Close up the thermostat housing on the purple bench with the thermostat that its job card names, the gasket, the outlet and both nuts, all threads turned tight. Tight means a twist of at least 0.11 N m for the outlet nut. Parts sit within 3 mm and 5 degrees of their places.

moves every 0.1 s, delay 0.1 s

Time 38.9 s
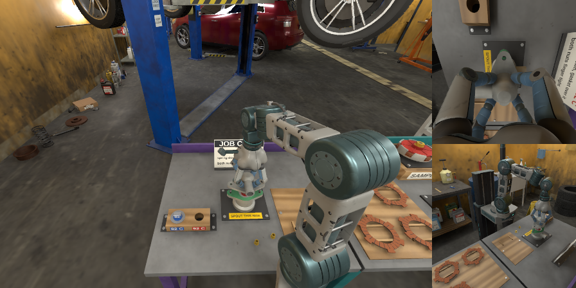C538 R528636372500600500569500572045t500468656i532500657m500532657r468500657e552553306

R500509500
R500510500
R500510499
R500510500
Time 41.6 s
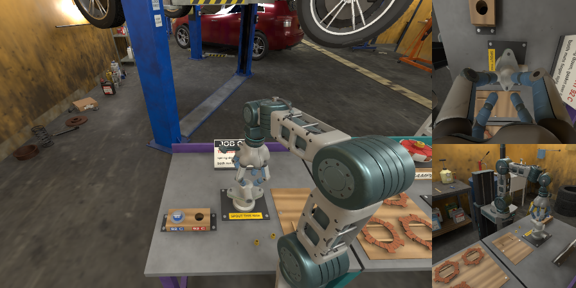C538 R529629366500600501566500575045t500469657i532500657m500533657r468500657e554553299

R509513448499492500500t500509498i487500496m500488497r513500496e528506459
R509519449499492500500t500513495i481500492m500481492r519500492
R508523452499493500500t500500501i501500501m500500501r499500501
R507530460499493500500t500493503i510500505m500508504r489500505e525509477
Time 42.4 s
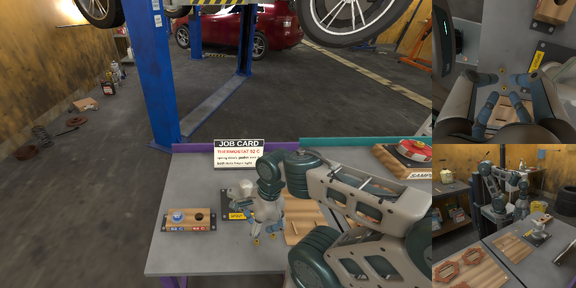C538 R535647332500600500550499586038t500471657i528500657m500528657r472500657e574557277

R500518499e497494511
R499509500500499501500e498497506
R500503500
hold
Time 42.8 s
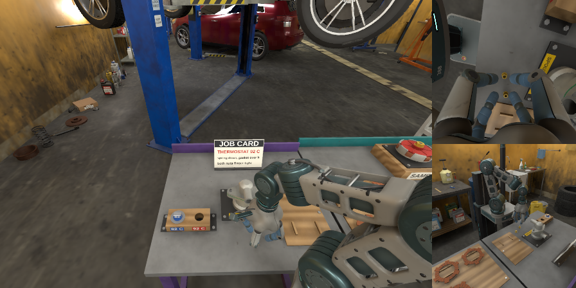C538 R535656331500600500548500588038t500471657i529500657m500529657r471500658e573554282

hold
R500507501500510500500t500504500i495500500m500496500r505500500
R501515501500519500500
R500521501500517500500t500504500i495500500r505500500
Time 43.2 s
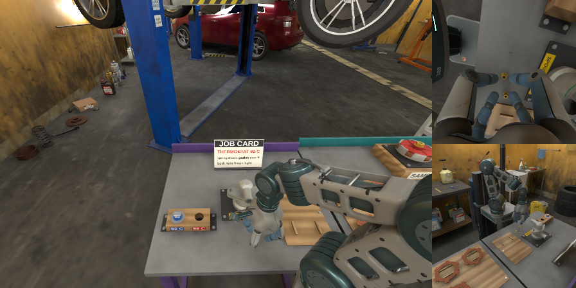C538 R535657331500600500553500585037t500472657i528500657m500528657r471500658e573554282

R500523500500510500500t500501500i499500500r501500500
R501520500t500503499i495500498m500496499r505500498
R501516500t500502500i498500500m500497500r502500500
R500512500t500502500i496500499m500497499r505500499
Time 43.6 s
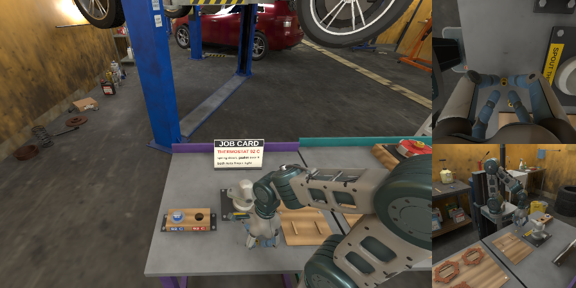C538 R535666331500600500567500575029t500476657i524500657m500524657r476500657e568553289

R500510500t500502501i498500501m500498501r503500501
R500506500t500504501i497500501m500497501r504500501
Ri497500501m500497501r504500501
R500500500t500505500i495500500m500496500r505500500
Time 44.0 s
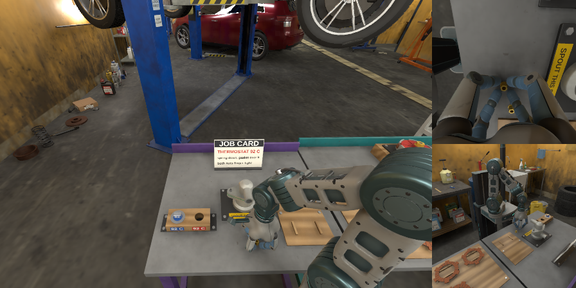C538 R535670331500600500566500575024t500478657i521500657m500522657r480500657e566553292

Rt500506500i495500500m500495500r506500500
Rt500506500i495500500m500495500r506500500
Rt500506500i499500500m500495500r501500500
Rt500500499i500500499m500495500r500500499
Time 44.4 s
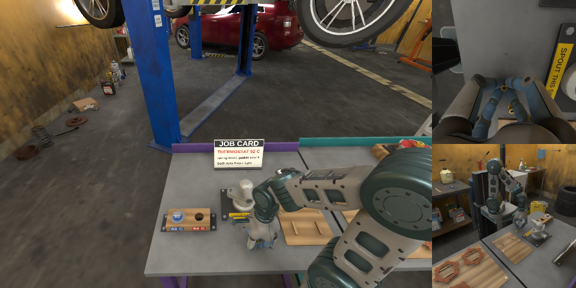C538 R535670331500600500566500575012t500485658i516500658m500516658r485500658e566553292

Rt500503498i495500498m500497499r505500498
Rt500506497i490500496m500493496r511500496
Rt500507497i489500495r511500495
Rm500493495
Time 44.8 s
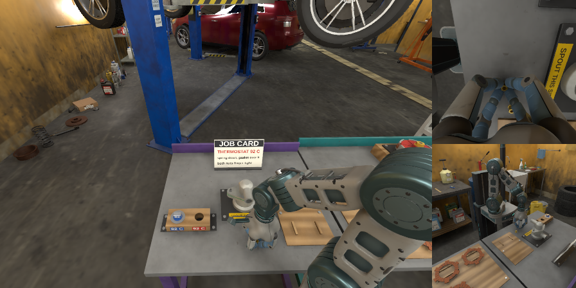C538 R535670331500600500566500575009t500486658i516500658m500514658r486500658e566553292

Ri490500496m500492496
hold
hold
R500489500500501500500
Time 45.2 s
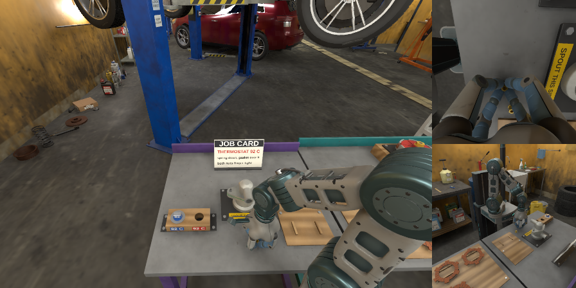C538 R535670331500600500566500575009t500487658i515500658m500515657r486500658e566553292

R500476500
R500463500
R499455500
R498450502
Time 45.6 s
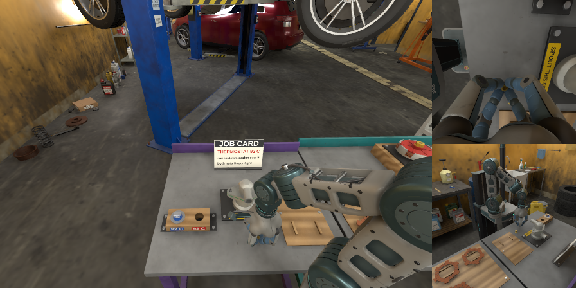C538 R535661331500600500567500574009t500487658i515500658m500515657r486500658e571553285

R497450506e511500487
R492455516499501500500e499497502
R486462526
R480474537500501499500
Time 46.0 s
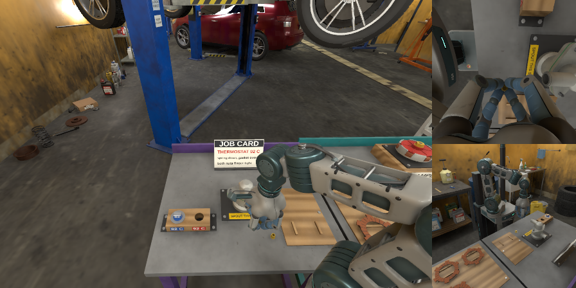C538 R534641334499600500567500574009t500487658i515500658m500514657r486500658e576553280

R476484544500501499500
R475491546
R475494546500501500500
R477497543
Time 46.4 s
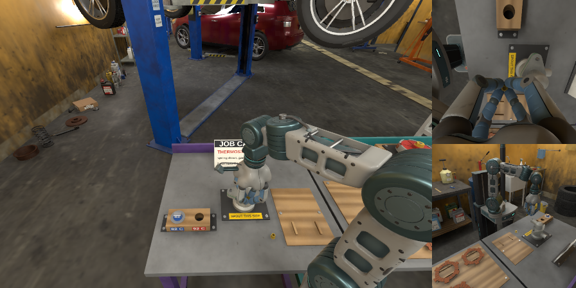C538 R525632351500600499568500573009t500487658i515500658m500514657r486500658e565553293

R478501540
R482508532
R487514524e487509522
R493515513
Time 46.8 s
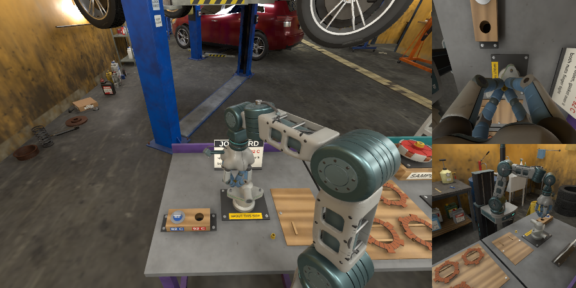C538 R516633367500600499569501573009t500487658i515500658m500515657r486500658e554555308

R498513505
R499509502
R499504501501501500500
R500501500
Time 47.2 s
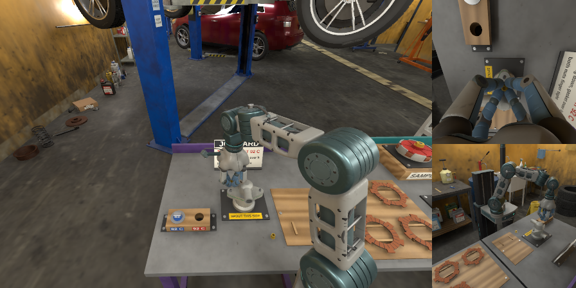C538 R514638371500600499569500573009t500487658i515500658m500514657r486500658e552558312

hold
hold
hold
R500505499
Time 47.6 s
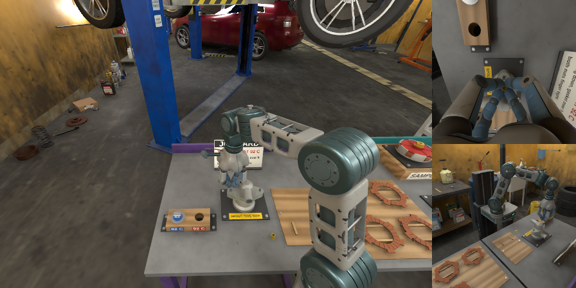C538 R514639371500600500569500572009t500487658i515500658m500514657r486500658e552558312

R500510499
R500514499
R500515500
R500514500t500505498i490500495m500492496r509500496
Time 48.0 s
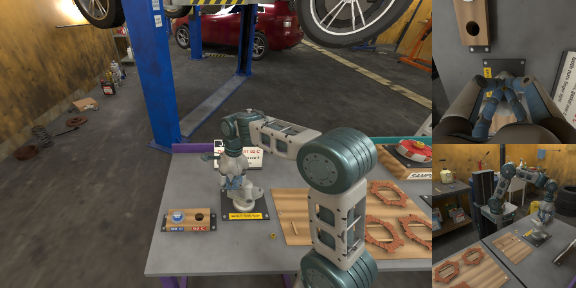C538 R514643371500600500569500572009t500487658i515500658m500515657r486500658e552558313

R500511500
R500508500
R500506499
R500504500
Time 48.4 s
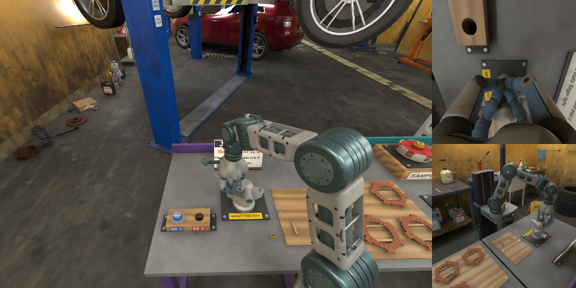C538 R514647371500600500569500572009t500487658i515500658m500514657r486500658e551559314

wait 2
Rt500503499i495500498m500496498r505500498
Rt500501500i501500500m500501500r501500500
Rt500498500i502500500m500502500r498500500
Rt500496500i504500500m500504500r496500500
Rt500491499i507500499m500508500r492500499
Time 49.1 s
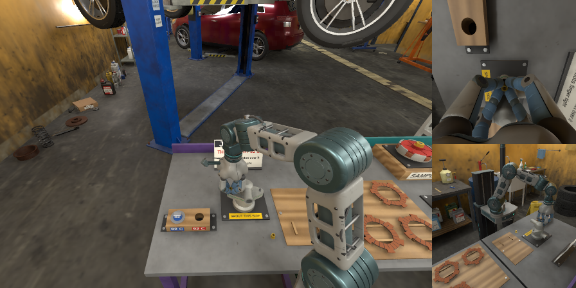C538 R514648371500600500569500572012t500485658i517500659m500516658r485500659e551559314

Ri505500499m500506500
Rt500496499i502500499m500503500r496500499
hold
R500493500t500501500
